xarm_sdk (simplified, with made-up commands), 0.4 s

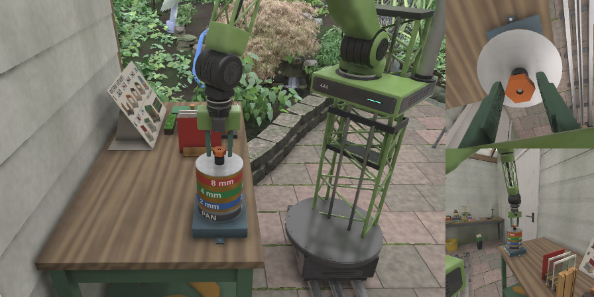R 790 10 1015, 0 0 -100, -73 68 0, 47. Base. Camera 1316 622 1499, -57 -65 -50, -75 66 0
arm.set_servo_cartesian([789.9, 9.7, 1014.9, -179.9, 0.2, -132.9])
arm.set_gripper_position(383)
base.move(0.0, 0.0, 0.0)

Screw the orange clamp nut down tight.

arm.set_servo_cartesian([790.1, 9.9, 1015.1, -179.9, -0.1, -94.6])
base.move(0.0, -0.1, 0.0)
